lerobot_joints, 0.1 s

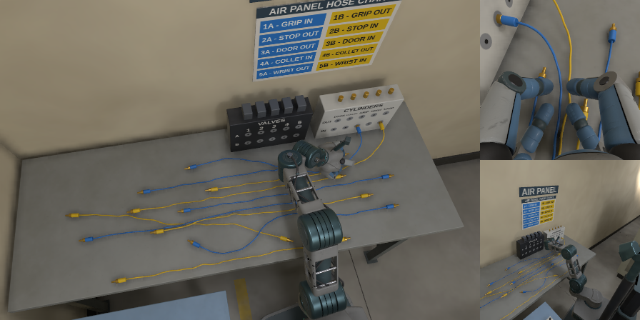R joints -17 21 25 86 62 41 163, 614 -215 50, 6 -67 -74, -74 46 -48, 32, tips 0 -26 157, 25 0 157, 0 25 157, -26 0 157. Torso joints 382. Base. Camera 176 332 1226, 43 -16 -89, -33 -94 1
{"j1.pos": -17.2, "j2.pos": 20.6, "j3.pos": 24.5, "j4.pos": 86.5, "j5.pos": 62.1, "j6.pos": 40.7, "j7.pos": 163.4, "grip.pos": 20, "thumb_x.pos": 0.0, "thumb_y.pos": -25.7, "thumb_z.pos": 157.2, "index_x.pos": 25.3, "index_y.pos": 0.0, "index_z.pos": 157.2, "middle_x.pos": 0.0, "middle_y.pos": 25.4, "middle_z.pos": 157.4, "ring_x.pos": -25.6, "ring_y.pos": 0.0, "ring_z.pos": 157.1, "t1.pos": 381.7, "forward.pos": 0.0, "left.pos": 0.0, "turn_left.pos": 0.0}

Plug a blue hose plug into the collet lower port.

{"j1.pos": -17.3, "j2.pos": 19.6, "j3.pos": 24.0, "j4.pos": 83.8, "j5.pos": 65.2, "j6.pos": 43.2, "j7.pos": 159.9, "grip.pos": 20, "thumb_x.pos": 0.0, "thumb_y.pos": -25.8, "thumb_z.pos": 157.1, "index_x.pos": 25.1, "index_y.pos": 0.0, "index_z.pos": 157.0, "middle_x.pos": 0.0, "middle_y.pos": 25.6, "middle_z.pos": 157.2, "ring_x.pos": -25.8, "ring_y.pos": 0.0, "ring_z.pos": 157.2, "t1.pos": 381.7, "forward.pos": 0.2, "left.pos": 0.0, "turn_left.pos": 0.0}
